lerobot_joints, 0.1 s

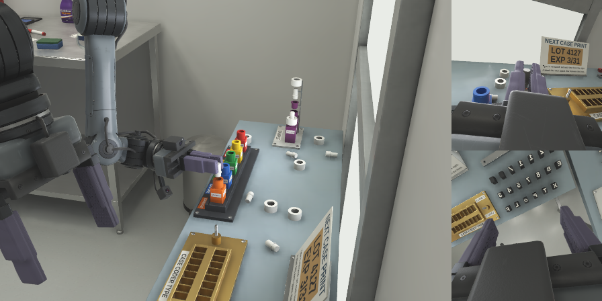R joints -19 -4 4 127 9 -87 -14, 379 -274 271, 34 0 -94, 0 -100 0, 94. L joints -12 -4 -31 27 79 61 63, 276 199 107, 99 1 11, 1 -100 0, 11. Torso joints 758. Base. Camera 713 -544 586, -43 78 -46, 87 49 1
{"right_j1.pos": -19.3, "right_j2.pos": -3.7, "right_j3.pos": 4.2, "right_j4.pos": 126.8, "right_j5.pos": 8.6, "right_j6.pos": -87.2, "right_j7.pos": -14.2, "right_grip.pos": 100, "left_j1.pos": -11.8, "left_j2.pos": -4.1, "left_j3.pos": -30.9, "left_j4.pos": 27.0, "left_j5.pos": 78.8, "left_j6.pos": 60.7, "left_j7.pos": 62.7, "left_grip.pos": 11, "t1.pos": 757.7, "forward.pos": 0.0, "left.pos": 0.0, "turn_left.pos": 0.0}

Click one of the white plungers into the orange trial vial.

{"right_j1.pos": -19.3, "right_j2.pos": -3.7, "right_j3.pos": 4.3, "right_j4.pos": 126.7, "right_j5.pos": 8.6, "right_j6.pos": -87.1, "right_j7.pos": -14.2, "right_grip.pos": 100, "left_j1.pos": -12.3, "left_j2.pos": -4.5, "left_j3.pos": -27.2, "left_j4.pos": 28.2, "left_j5.pos": 74.1, "left_j6.pos": 64.0, "left_j7.pos": 58.9, "left_grip.pos": 0, "t1.pos": 758.6, "forward.pos": 0.0, "left.pos": -0.1, "turn_left.pos": 0.0}
